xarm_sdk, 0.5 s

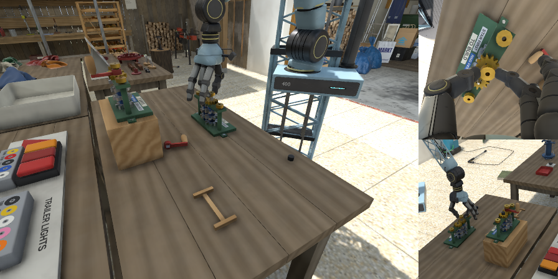R 407 -329 161, 0 0 -100, 96 -27 0, 22, tips 0 -25 175, 30 96 176, 0 20 177, -30 94 176. Base. Camera 1179 -36 436, -79 -31 -52, -36 93 -2
arm.set_servo_cartesian([406.6, -328.8, 160.8, 179.9, 0.1, 74.2])
arm.set_gripper_position(125)
arm.move_thumb(0.0, -25.2, 175.2)
arm.move_index(30.3, 95.6, 176.1)
arm.move_middle(0.0, 20.4, 177.5)
arm.move_ring(-30.3, 94.5, 176.1)
base.move(0.0, 0.0, 0.0)

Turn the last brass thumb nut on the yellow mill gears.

arm.set_servo_cartesian([405.3, -327.7, 161.4, 179.8, 0.1, 97.7])
arm.set_gripper_position(147)
arm.move_thumb(0.0, -27.4, 175.3)
arm.move_index(30.3, 97.6, 175.7)
arm.move_middle(0.0, 22.8, 176.9)
arm.move_ring(-30.3, 95.5, 176.1)
